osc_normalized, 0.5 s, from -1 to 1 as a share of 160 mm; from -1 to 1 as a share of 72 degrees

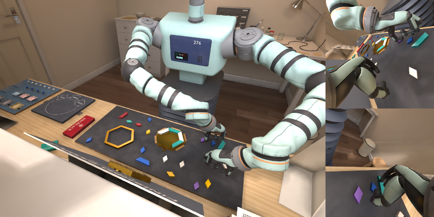R 360 207 30, -2 2 -100, -58 81 3, 13, tips 14 21 90, 14 57 91, 5 37 63. L 513 236 54, 0 -4 -100, 21 98 -4, 16, tips 14 -20 91, 14 -59 92, 5 -37 63. Base. Camera 891 210 543, -74 -33 -59, -41 91 1

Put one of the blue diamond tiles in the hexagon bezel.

[0.000, 0.001, -0.133, 0.000, 0.000, 0.000, 0.86, 0.000, 0.029, 0.003, 0.001, -0.028, 0.003, 0.000, 0.000, 0.000, 0.000, 0.000, 0.000, 0.000, 0.000, 0.000, 0.60, 0.000, 0.000, 0.000, 0.000, 0.000, 0.000, 0.000, 0.000, 0.000, 0.000, 0.000, 0.000]
